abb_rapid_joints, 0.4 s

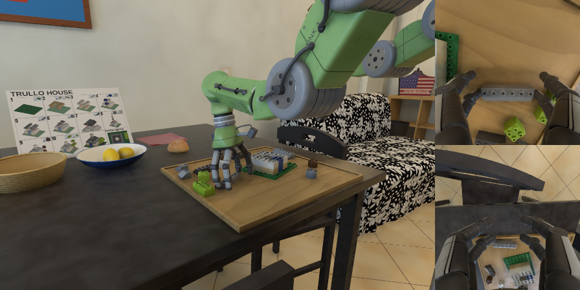R joints 20 -13 66 54 129 136 -70, 476 -339 150, 0 0 -100, -100 2 0, 45, tips 18 -31 147, 18 31 146, -18 30 147, -18 -30 147. L joints -7 -17 40 72 137 133 72, 386 133 30, -19 -8 -98, -39 92 0, 109, tips 18 63 147, 18 -62 146, -18 -53 147, -18 54 146. Torso joints 741. Base. Camera -137 540 303, 80 -54 -26, -56 -83 -1
T_ROB_R: MoveAbsJ [19.5,-13.5,65.9,54.1,128.9,135.7,-69.5], vmax, fine, tool0;
T_ROB_R: g_MoveTo 45.3;
T_ROB_R: Set_thumb [18.4,-30.7,146.9];
T_ROB_R: Set_index [18.4,30.6,146.4];
T_ROB_R: Set_middle [-18.4,30.3,146.6];
T_ROB_R: Set_ring [-18.4,-30.4,146.5];
T_ROB_L: MoveAbsJ [-7.2,-17.3,40.2,72.1,136.9,133.4,72.1], vmax, fine, tool0;
T_ROB_L: g_MoveTo 109.0;
T_ROB_L: Set_thumb [18.5,62.8,146.9];
T_ROB_L: Set_index [18.4,-62.2,146.4];
T_ROB_L: Set_middle [-18.4,-53.1,146.5];
T_ROB_L: Set_ring [-18.4,54.1,146.4];
Set_torso [740.8];
Set_base [0.0,0.0,0.0];

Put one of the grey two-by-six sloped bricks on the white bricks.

T_ROB_R: g_MoveTo 45.8;
T_ROB_R: Set_thumb [18.4,-30.9,146.9];
T_ROB_R: Set_index [18.4,30.6,147.1];
T_ROB_R: Set_middle [-18.4,30.1,146.7];
T_ROB_R: Set_ring [-18.4,-31.0,146.8];
T_ROB_L: MoveAbsJ [-8.7,-19.3,46.4,71.7,131.4,140.8,64.9], vmax, fine, tool0;
T_ROB_L: g_MoveTo 109.5;
T_ROB_L: Set_thumb [18.5,62.9,146.9];
T_ROB_L: Set_index [18.4,-62.8,147.1];
T_ROB_L: Set_middle [-18.4,-42.4,146.6];
T_ROB_L: Set_ring [-18.4,43.3,146.6];
Set_base [0.0,-0.1,0.0];
